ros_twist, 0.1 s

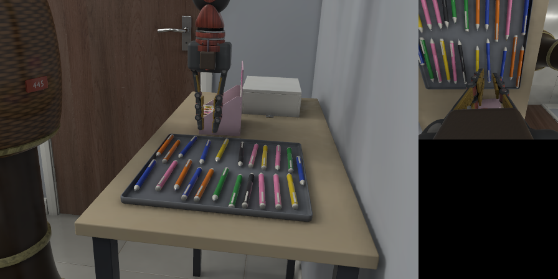R 552 158 74, 0 0 -100, -96 -28 0, 21. Base. Camera 893 -656 347, -36 87 -34, 92 39 2

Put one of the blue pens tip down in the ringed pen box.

twist: {linear: {x: -0.016, y: 0.058, z: -0.084}, angular: {x: 0.00, y: 0.00, z: 0.00}}
gripper: {position: 0.021}
cmd_vel: {linear: {x: 0.000, y: 0.000}, angular: {z: 0.00}}
